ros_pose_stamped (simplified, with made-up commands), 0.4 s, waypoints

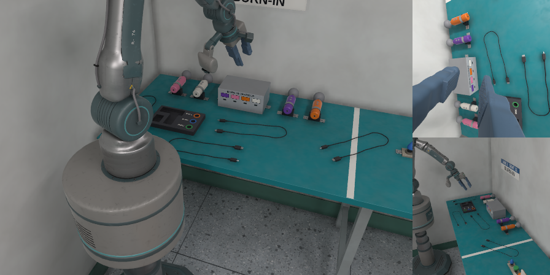R 557 40 1146, 48 4 -88, -88 0 -48, 36. Base. Camera -373 -735 1724, 55 57 -61, 71 -70 -1
pose: {position: {x: 0.5566, y: 0.0396, z: 1.1458}, orientation: {x: -0.689, y: 0.680, z: -0.164, w: 0.188}}
gripper: {position: 0.0364}
base: {forward: 0.0000, left: 0.0000, turn_left: 0.000}

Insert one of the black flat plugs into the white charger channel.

pose: {position: {x: 0.5563, y: 0.1054, z: 1.1539}, orientation: {x: -0.835, y: 0.475, z: -0.209, w: 0.182}}
